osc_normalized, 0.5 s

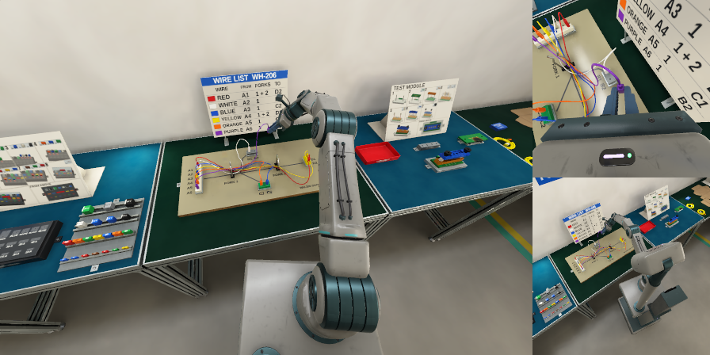R 775 150 1014, 12 66 -75, 98 -18 0, 11. Base. Camera -1 152 1605, 62 2 -78, 3 -100 0

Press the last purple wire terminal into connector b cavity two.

[-0.125, 0.386, -0.330, 0.009, 0.002, 0.207, 0.89, 0.000, 0.000, 0.000]
